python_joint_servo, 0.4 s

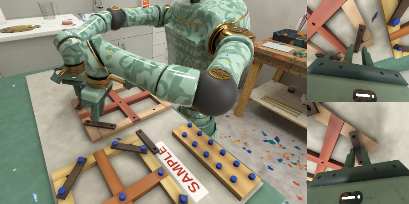R joints 108 -9 -104 47 -106 100 -35, 591 48 46, 0 0 -100, 85 -53 0, 19. L joints 102 46 -85 101 119 -103 55, 554 206 80, 15 -9 -98, 54 84 0, 25. Torso joints 240. Base. Camera 555 671 454, -31 -74 -60, -93 37 1
right.servo_j([1.887, -0.152, -1.817, 0.818, -1.857, 1.753, -0.611])
right.gripper.move(0.019)
left.servo_j([1.784, 0.799, -1.482, 1.766, 2.075, -1.800, 0.960])
left.gripper.move(0.025)
torso.move(0.240)
base.move(0.000, 0.000, 0.000)

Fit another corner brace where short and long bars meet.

right.servo_j([1.878, -0.142, -1.816, 0.841, -1.863, 1.733, -0.589])
right.gripper.move(0.034)
